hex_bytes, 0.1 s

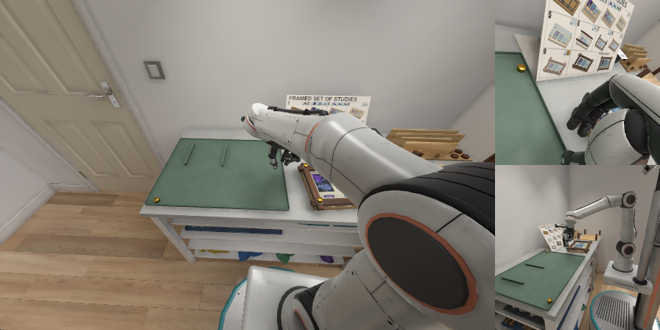R 144 504 516, 2 100 0, 84 -1 54, 32, tips 21 40 177, 34 93 178, 9 93 178, -14 57 94, -30 55 85. Base. Camera 609, 0 71 71, 100 0 0

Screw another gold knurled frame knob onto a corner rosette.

8A86C27FD7F67FC685C35800800800800800800800800800800800800800800800800800800
